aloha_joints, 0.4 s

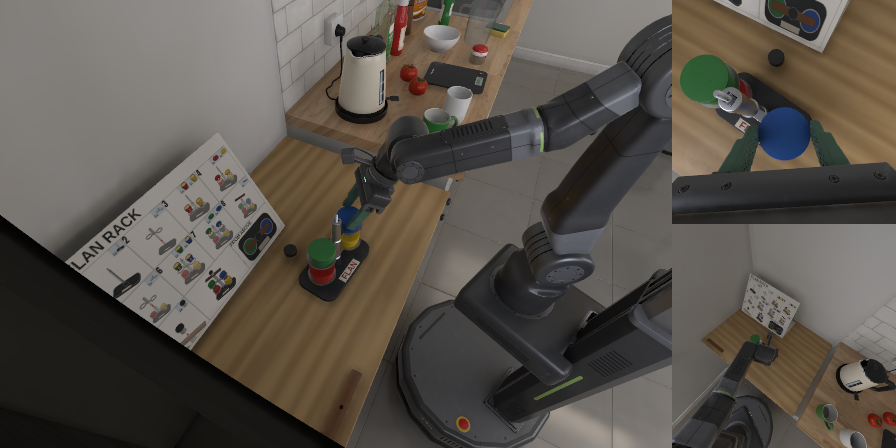R joints -44 15 98 7 41 -14, 431 295 147, 26 36 -89, 81 -58 0, 58. Torso joints 370. Camera 76 671 757, 45 -42 -78, -67 -74 2
[-0.772, 0.261, 1.707, 0.117, 0.716, -0.248, 0.53, 0.370]

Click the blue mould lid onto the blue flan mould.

[-0.773, 0.266, 1.710, 0.114, 0.715, -0.247, 0.44, 0.370]
